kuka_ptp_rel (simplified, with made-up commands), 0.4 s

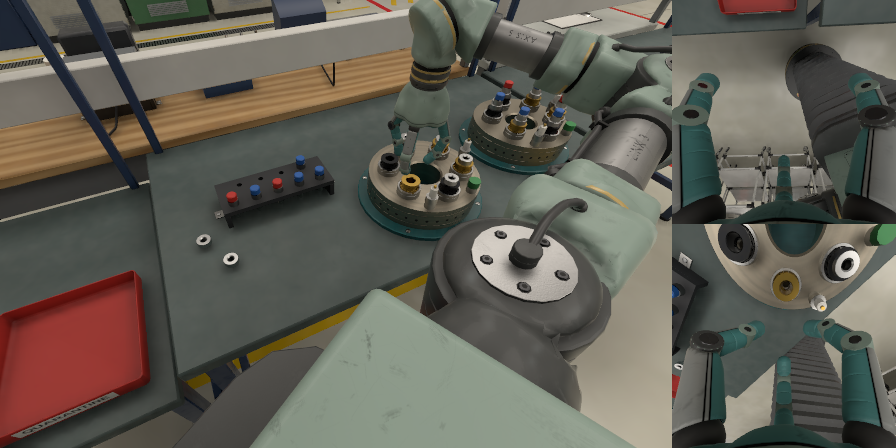R joints 84 104 -75 114 -127 122 -14, 260 -561 195, 0 0 -100, -95 31 0, 50, tips 0 -32 146, 29 16 147, -28 16 146. L joints 117 34 -79 117 -103 128 -47, 356 126 364, 0 0 -100, 0 -100 0, 142, tips 0 82 147, 71 -41 147, -71 -41 147. Torso joints 417. Base. Head -53 49. Camera 71 -65 583, 40 -53 -75, -80 -60 0

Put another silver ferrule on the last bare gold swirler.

R: PTP_REL {A1 -1.40, A2 -12.39, A3 0.10, A4 4.50, A5 -0.33, A6 -1.40, A7 19.14}
R: GRIP(49.4)
L: PTP_REL {A1 0.02, A2 -0.01, A3 0.05, A4 0.07, A5 0.03, A6 0.01, A7 0.09}
